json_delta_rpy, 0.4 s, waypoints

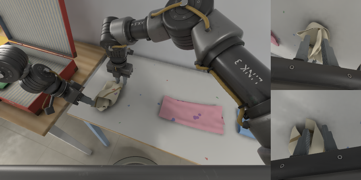R 543 70 41, 0 0 -100, -35 -94 0, 27. L 407 197 74, 10 -52 -85, 64 68 -34, 26. Base. Head 0 55. Camera 123 0 566, 57 0 -82, 0 -100 0

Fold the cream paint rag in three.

{"right": {"position": {"x": 0.4, "y": 0.4, "z": -20.3}, "rotation": {"roll": 0.0, "pitch": -0.2, "yaw": 0.0}}, "left": {"position": {"x": 1.4, "y": -10.9, "z": -16.6}, "rotation": {"roll": -0.1, "pitch": 0.0, "yaw": 0.1}}}
